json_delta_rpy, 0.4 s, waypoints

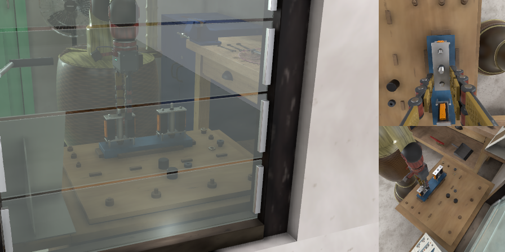R 473 -98 141, 0 0 -100, -100 6 0, 27. Base. Camera 1772 -566 596, -83 43 -34, 45 89 2

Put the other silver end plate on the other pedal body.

{"arm": {"position": {"x": -0.3, "y": -0.3, "z": -0.5}, "grip": 0.28}, "base": {"forward": 0.0, "left": -0.2, "turn_left": 0.0}}
